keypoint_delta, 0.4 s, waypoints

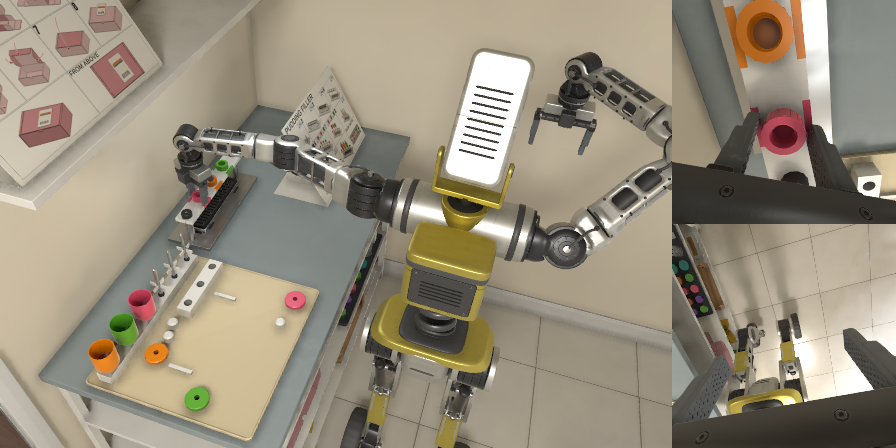R 568 835 1154, 0 100 0, 94 0 -34, 110. L -389 1126 1268, 0 100 0, 77 0 -64, 48. Base. Camera 1250, 1 70 72, 100 -2 0

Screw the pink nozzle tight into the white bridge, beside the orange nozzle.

R500500500 L500500500514500558486500442 B500500500
